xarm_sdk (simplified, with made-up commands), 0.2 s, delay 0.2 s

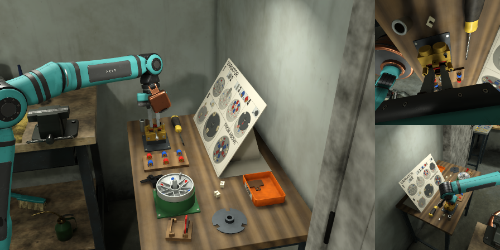R 560 473 83, 8 -34 -94, 97 23 0, 15. Camera 748 -791 826, -4 86 -51, 100 4 -2
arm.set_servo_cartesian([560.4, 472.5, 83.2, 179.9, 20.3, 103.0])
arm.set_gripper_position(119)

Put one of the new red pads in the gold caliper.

arm.set_servo_cartesian([560.3, 472.2, 82.0, 179.8, 20.1, 103.0])
arm.set_gripper_position(235)
